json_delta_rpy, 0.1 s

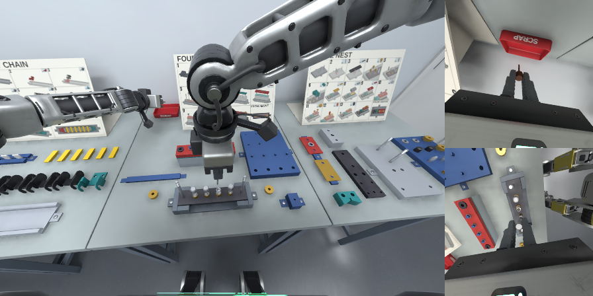R 309 11 1023, 0 0 -100, -100 -9 0, 14. L 713 285 960, 85 -8 -51, 7 100 -5, 14. Base. Head 0 48. Camera 119 0 1311, 67 0 -74, 0 -100 0

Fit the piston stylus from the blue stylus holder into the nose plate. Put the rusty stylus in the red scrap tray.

{"right": {"grip": 0.00}, "left": {"position": {"x": 8.4, "y": 3.2, "z": -3.7}, "rotation": {"roll": 0.5, "pitch": -1.1, "yaw": -1.4}, "grip": 0.00}}
